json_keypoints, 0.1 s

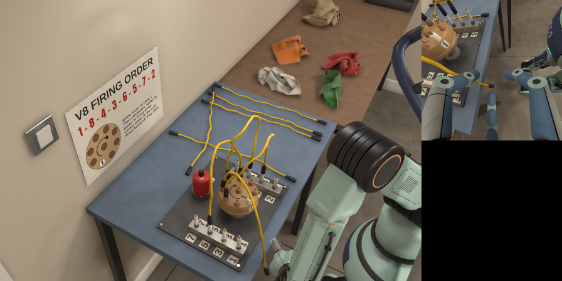R 222 182 915, 28 -70 -66, -80 21 -56, 49, tips 0 -33 146, 28 16 146, -28 16 146. Base. Camera 111 792 1904, 37 -63 -69, -86 -52 1
{"arm": {"points": [188.3, 264.9, 994.3, 249.9, 174.2, 934.5, 194.5, 188.8, 895.4], "thumb": [0.0, -32.9, 146.3], "index": [28.4, 16.1, 146.2], "middle": [-28.2, 16.2, 146.5]}, "base": [0.0, 0.0, 0.000]}

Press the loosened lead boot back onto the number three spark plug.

{"arm": {"points": [168.3, 271.5, 962.4, 244.7, 186.3, 911.9, 184.9, 183.2, 875.4], "thumb": [0.0, -33.2, 146.4], "index": [28.7, 16.2, 146.3], "middle": [-28.9, 16.7, 146.1]}}
